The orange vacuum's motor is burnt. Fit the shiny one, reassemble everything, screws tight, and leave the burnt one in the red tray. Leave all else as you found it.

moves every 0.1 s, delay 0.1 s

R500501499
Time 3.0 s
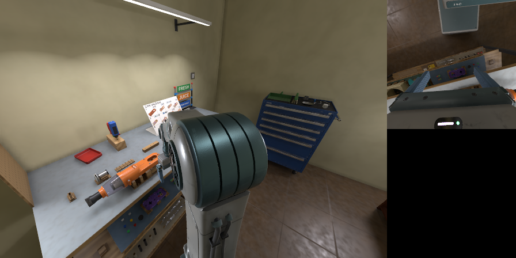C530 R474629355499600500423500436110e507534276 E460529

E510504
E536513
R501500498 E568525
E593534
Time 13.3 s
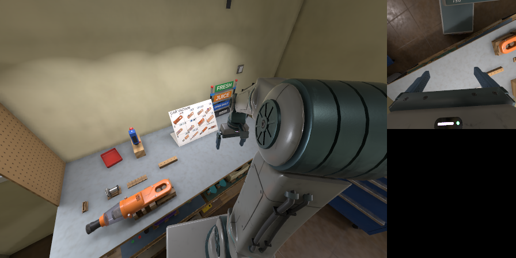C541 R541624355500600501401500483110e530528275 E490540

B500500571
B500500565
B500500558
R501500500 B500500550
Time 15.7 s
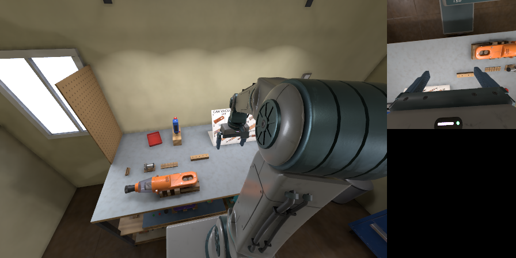C541 R541624355500600501401500483110e530528274 E490540

B511500499
B510500500
B510500500
B510500500
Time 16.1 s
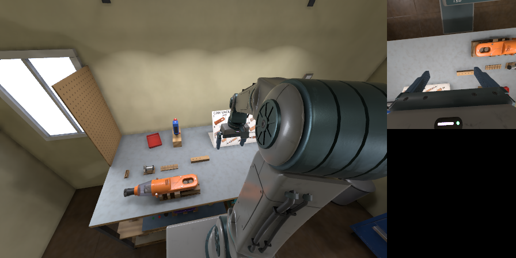C541 R541624355500600501401500483110e530528275 E490540

B509500500
B509500500
B508500500
B507500500
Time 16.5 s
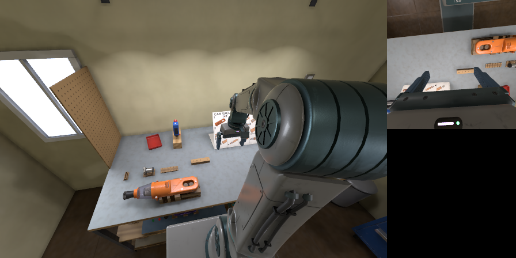C541 R541624355500600501401500483110e530528275 E490540

B506500500
B505500500
B504500499
B503500499
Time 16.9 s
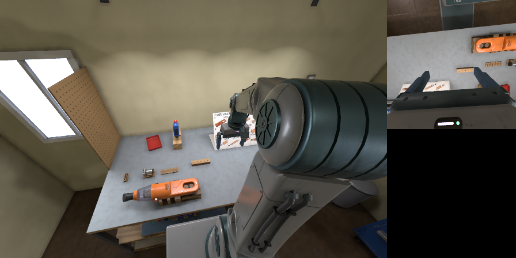C541 R541624355500600501401500483110e530528275 E490540

hold
hold
hold
hold
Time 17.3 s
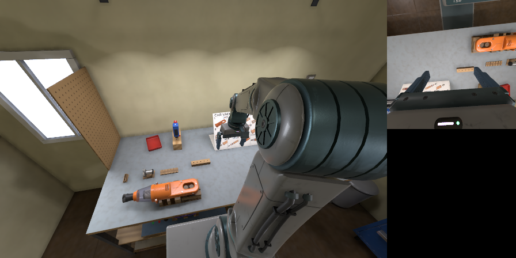C541 R541624355500600501401500483110e530528275 E490540

hold
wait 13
B500500499
B497500495
B493500487
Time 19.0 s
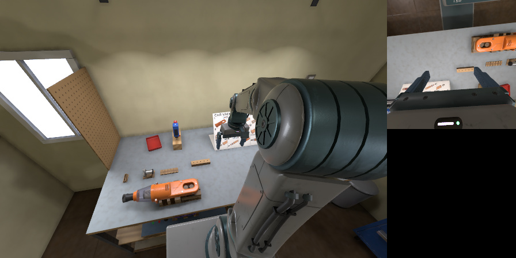C541 R541624355500600500401500483110e530528274 E490540

B487500476
B482501467
R501500499 B478501459
B474501452
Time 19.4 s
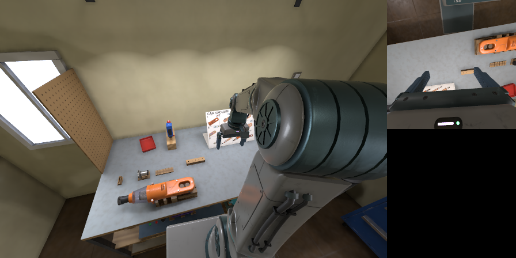C541 R541624355500600501401500483110e530528275 E490540

B469502445
B465502438
R501499499 B463502433
B460503429
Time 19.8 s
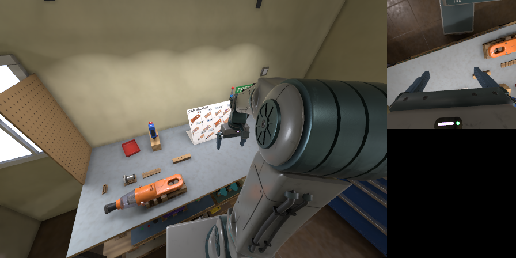C541 R541624355500600501401500483110e530528275 E490540

B458503423
B456503421
B455504419
R500500500 B454504417
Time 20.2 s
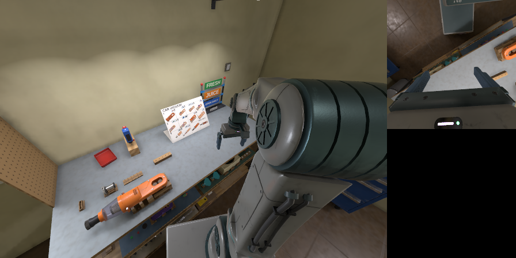C541 R542624355499600500401500483110e530528275 E490540

B454504418
B455504421
B456504422
B457503425
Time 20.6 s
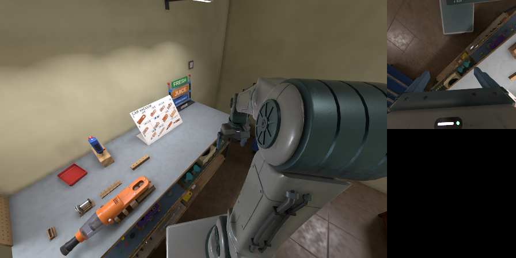C541 R542624355499600501401500483110e530528275 E490540

B460503430
R499500500 B463503433
B466503438
B469502446
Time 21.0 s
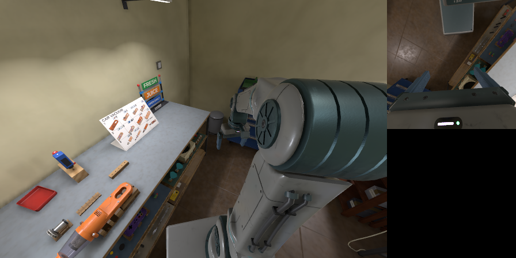C541 R542624355499600501401500483110e530528275 E490540

B473502454
B477501461
R499500501 B482501469
B487501477
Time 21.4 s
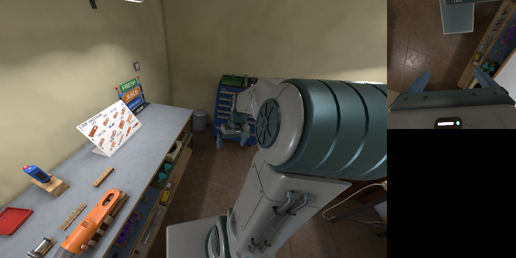C541 R541624355499600501401500483110e530528275 E490540

B492501484
hold
B500501502
B501501511
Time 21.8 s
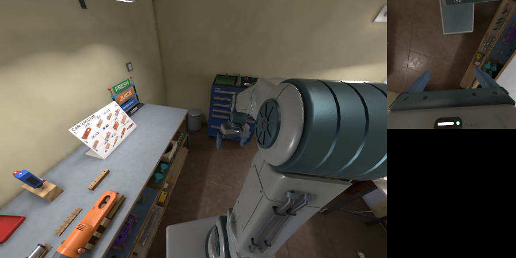C541 R541624355499600501401500483110e530528275 E490540

R499500500 B500501521
B500501530
B500501539
R499500500 B500501547
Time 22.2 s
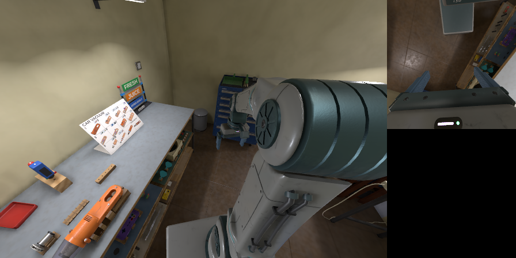C541 R541624355499600501401500483110e530528275 E490540

B500501554
B500501561
B500501567
B499501572
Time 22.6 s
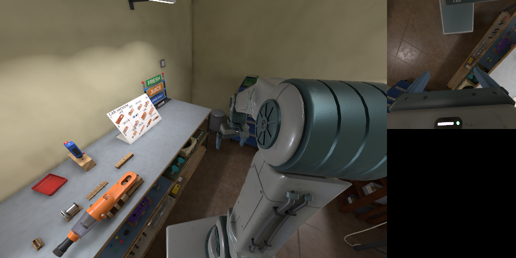C541 R541624355500600501401500483110e531528275 E490540

B499501576
B499501580
R499500500 B500501583
B500501584
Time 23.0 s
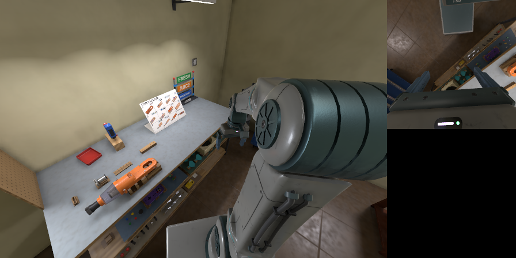C541 R541624355500600501401500483110e530528275 E490540

B499501583
B499501582
B499501582
B498501586
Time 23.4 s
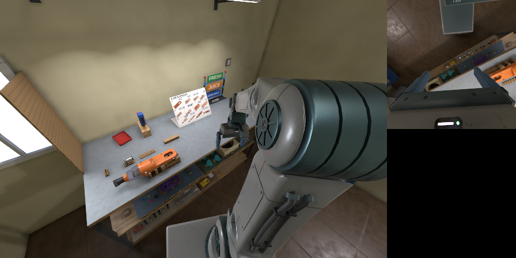C542 R540625352499600499401499483110e529529267 E490540

B497501581
B498502573
B499502566
R503501500 B500502558
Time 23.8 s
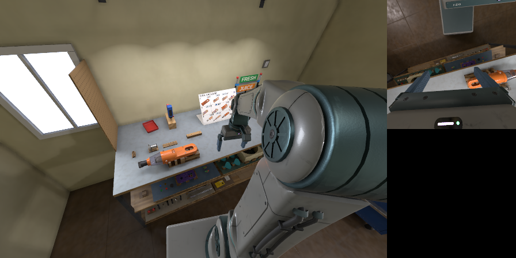C541 R541624349499600501401499483110e530529264 E490540

B499502550
B499502542
B499502533
R502504511 B500502524
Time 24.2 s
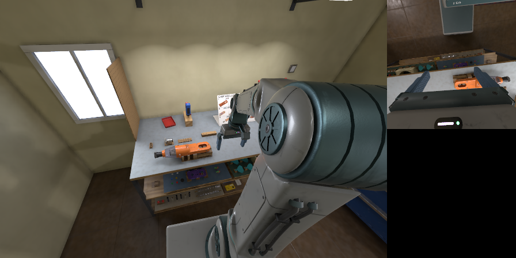C541 R541623355499600501401500483110e530528273 E490540

B500502517
B499502509
hold
hold
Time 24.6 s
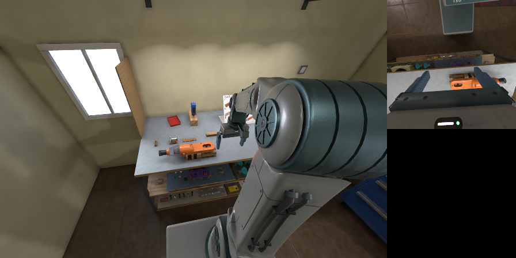C541 R541623355500600501401500483110e530528275 E490540

R500500500
hold
hold
hold
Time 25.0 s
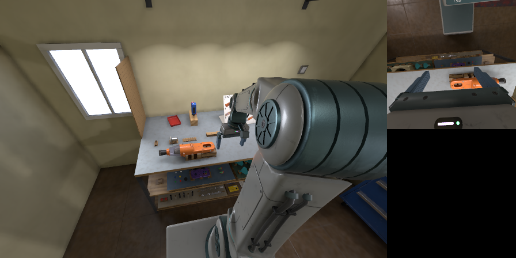C541 R541624355500600501401500483110e530528275 E490540

B500500500
B504500500
B514500500
B527500498
B539499492
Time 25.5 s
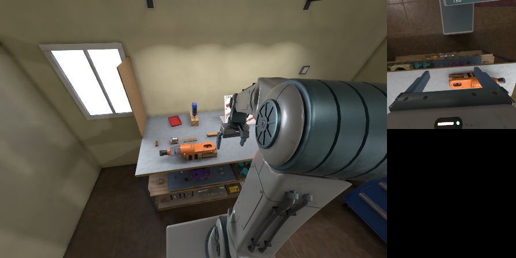C540 R541623355499600501401500483110e530528275 E490540

B549499489
B556499492
B561498494
B564498494
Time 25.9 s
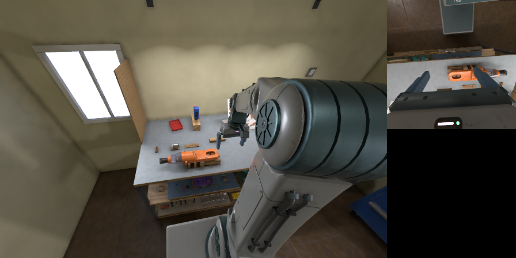C541 R541623355500600501401500483110e530528278 E490540

B565498495
B562498498
B556498498
B547498500
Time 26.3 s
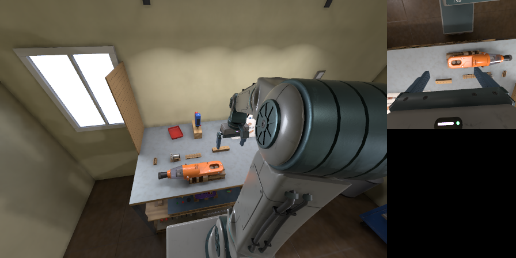C541 R541624355500600500401500483110e530528277 E490540

B537498501
B526498503
B514499504
hold
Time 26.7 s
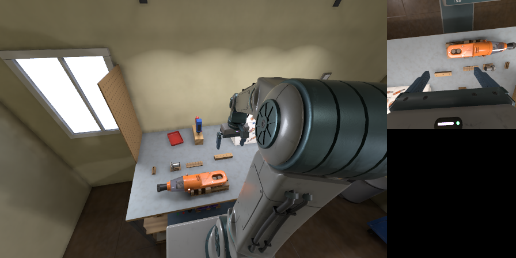C541 R541624355500600500401500483110e530528275 E490540

hold
hold
hold
hold
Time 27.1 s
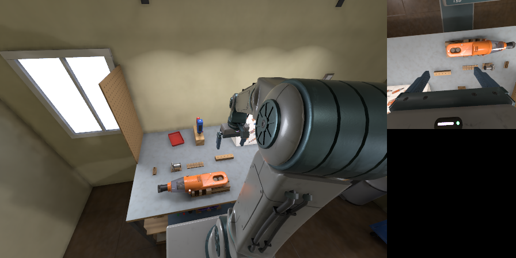C541 R541623355500600501401500483110e530528275 E490540

hold
R500501500 B500500500
R500506500e500506500
R500513500e500514500
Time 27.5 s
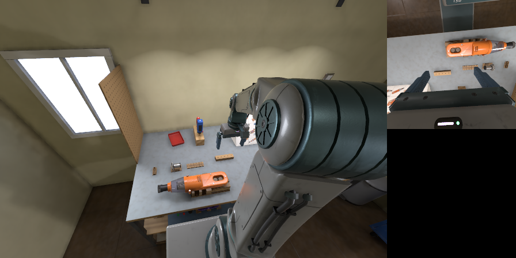C541 R541624355500600501401500483110e530529275 E490540

R500521500e500520500
R500525500e500522502
R500525500e500522502
R500523500e500521501
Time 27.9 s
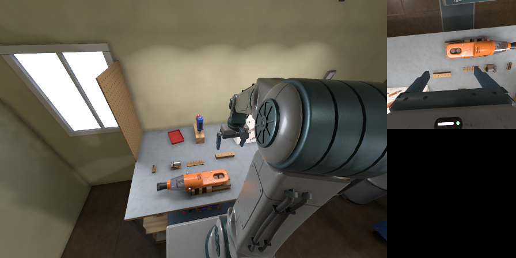C541 R541625355500600500401500483110e530528275 E490540

R500519500e500520499
R500511500e500518497
hold
hold
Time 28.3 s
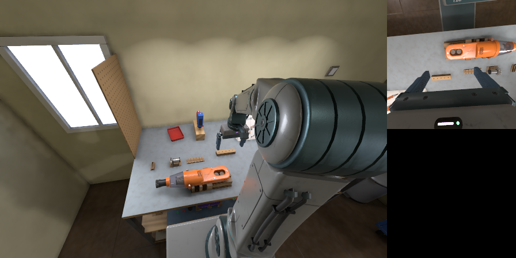C541 R541623355500600501401500483110e530528274 E490540

hold
hold
hold
R497506507501500500500
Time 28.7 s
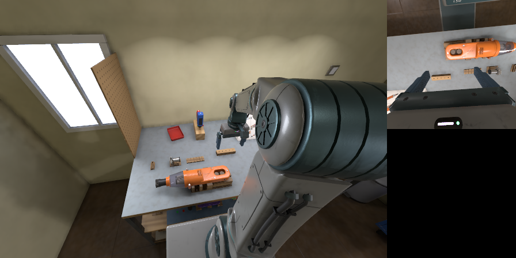C541 R541623355500600501401500483110e530528275 E490540

R494513517503500500500
R489522529505501501500
R485529538506501501500
R482534545507501501500
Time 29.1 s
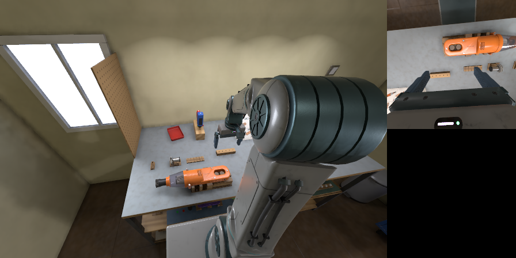C541 R538630364499600506401500484110e530530286 E490540

R480536548509501501500
R480537549509500501500
R480536549509501501500
R480537550509501501500
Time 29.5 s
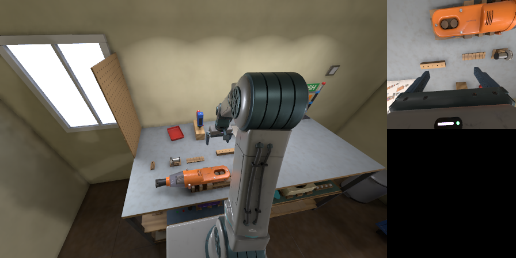C541 R529646384497599516401500485110e527537306 E490540

R480536549509501501500
R481536549509501501500
R481537549509501501500
R481537550509500501500
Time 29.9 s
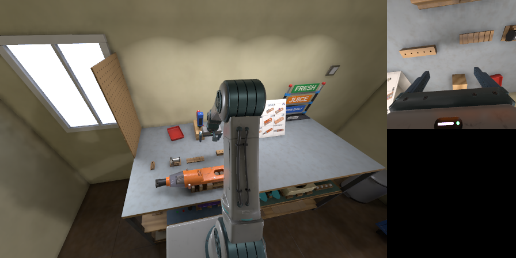C541 R520664407496595530401500487110e524548325 E490540

R482537549509500501500
R485536544507501501500
R490533537
R495525527502500501500
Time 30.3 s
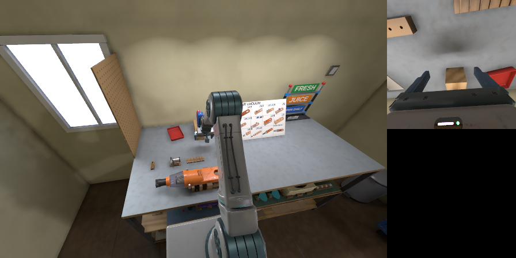C541 R514678424496593537401500488110e520564340 E490540

R498517517
R499507508
R499502503
hold
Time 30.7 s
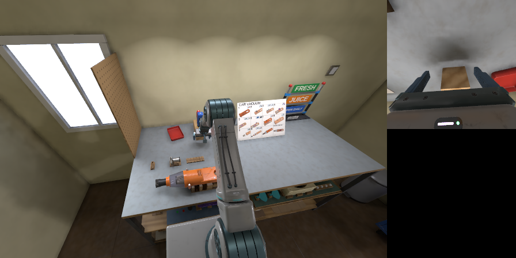C541 R513684431495592538401500488110e520569344 E490540

R501500500
hold
hold
hold
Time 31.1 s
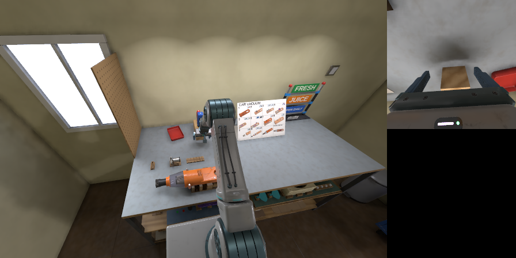C541 R513684431495592538401500488110e520569344 E490540

R498504509500500499494
R496509518500501499489
R495511521
R496508518500501500500
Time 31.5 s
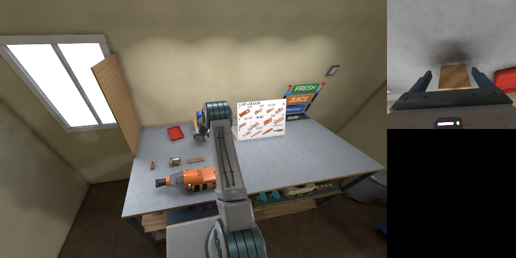C541 R511688437496592538401500489099e518574347 E490540

R498504511
hold
hold
R501499500501500500460
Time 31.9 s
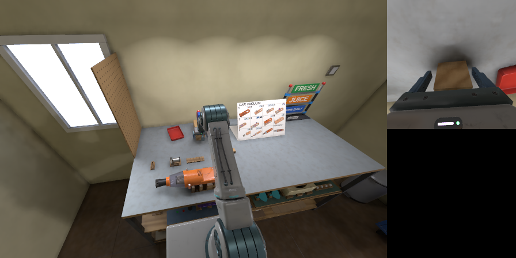C541 R511688439496592538401500489099e517577349 E490540

R500500500501500500460
R500500500500500500460
hold
hold
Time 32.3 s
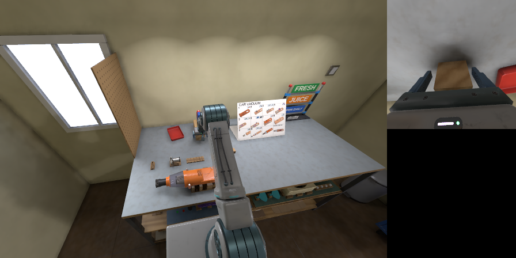C541 R511688439496592539401500489099e517577349 E490540

hold
R500500499500500500460
R501500500500500500490
R501500500500501500490
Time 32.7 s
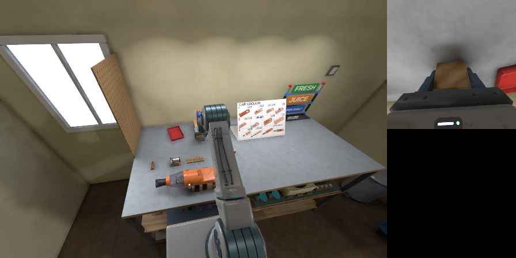C541 R511688439495592539401499488070e518577349 E490540

R501500500500501499490
hold
hold
hold
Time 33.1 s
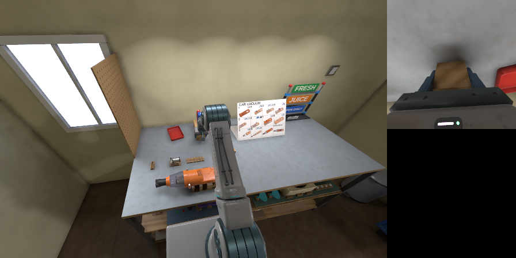C541 R511688439495592539401499488070e519577349 E490540

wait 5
R502500492
R503500484
R503500477
R503500476
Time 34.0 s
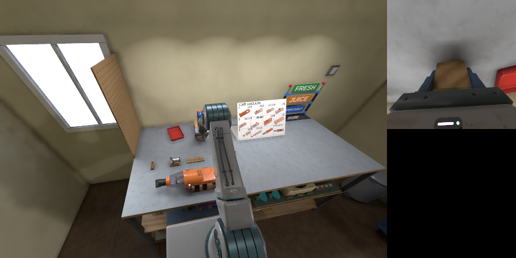C541 R512688435495592539401499490070e519573347 E490540

R503500475
R503500475
R503500475
R503500476
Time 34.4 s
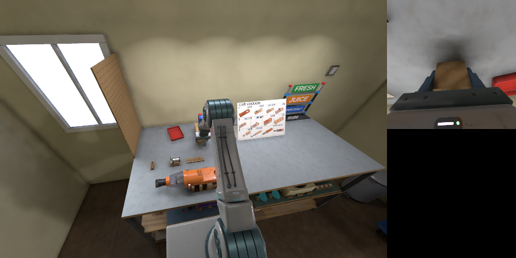C541 R513688425495592540401499490070e520567343 E490540

R503500479
R502500483
R501500490
hold
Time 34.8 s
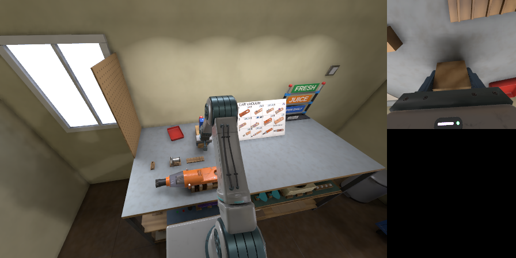C541 R514688417495592540401499490070e521564340 E490540

hold
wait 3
R499500500
hold
hold
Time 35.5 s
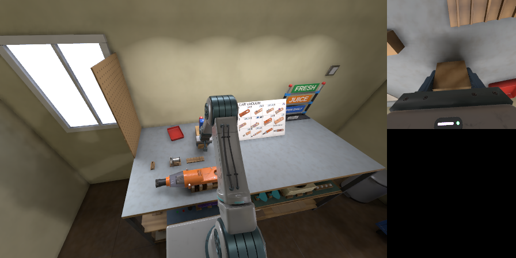C541 R514688417496592540401500490070e520564340 E490540

R500500500499499499529
hold
R500500500
hold
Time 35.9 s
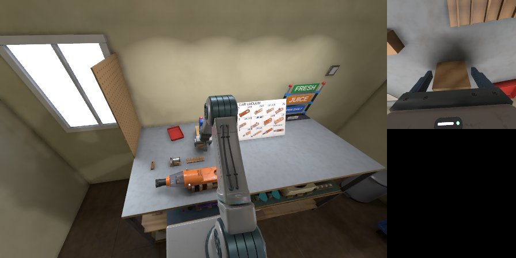C541 R513688417496592539401500489099e520564340 E490540

hold
hold
R501494493498500500500
R502486486495500500500
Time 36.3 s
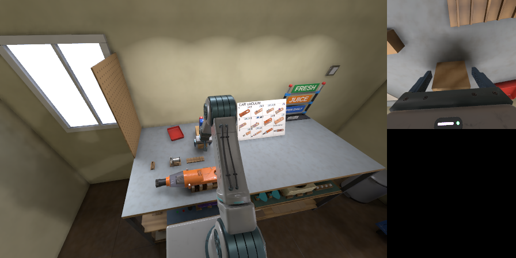C541 R514687416496593538401500489099e520563339 E490540

R503475478493500500500
R504469474492497500494
R508469482494489501500
R513474496498480504493
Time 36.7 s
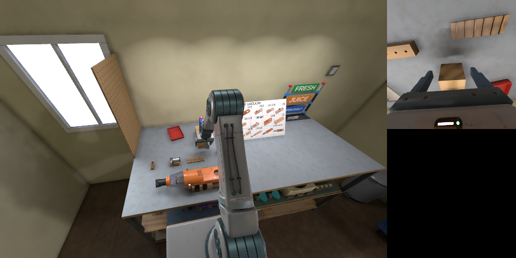C540 R516675407494596529402499482093e525554331 E490540

R516480509502472506500
R517484517504468508493
R517485521506467509500
R517485522507467509493e558523504
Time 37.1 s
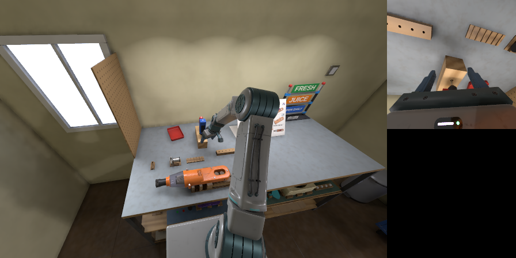C541 R523667414469592525423492436072e550556331 E490540

R517485520507467509500e550528506
R517485520506467509493e544534509
R518485520506467509500e537539513
R519485519506467509494e528542516
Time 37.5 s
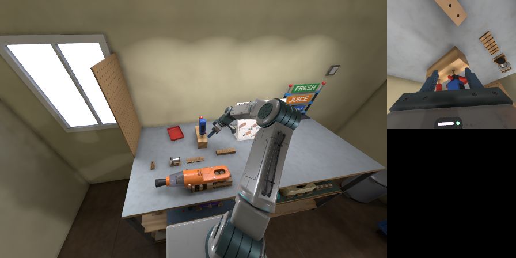C541 R530661421450585515458492410065e568570334 E490540

R517486517506469509500e517543519
R515488515506472508496
R508495512505476507500
R500503509504481505500
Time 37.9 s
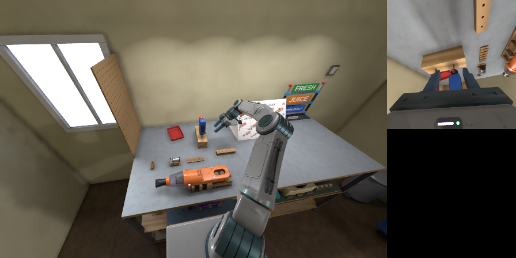C541 R537656428438578499500498400055e573588343 E490540

R493510505502488503500
R490511502
R492507500500499500500
hold
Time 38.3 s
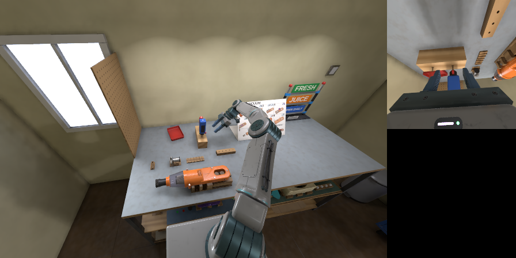C541 R534659429436577493511500401055e570594347 E490540

R500501500500500500500
hold
hold
hold
R494504499500500500490
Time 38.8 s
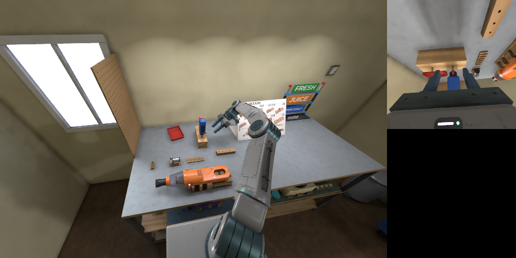C541 R534660429436577493511500401055e570594347 E490540

R486509498500500500474
R478514498
R475516497500500500496
R478512497
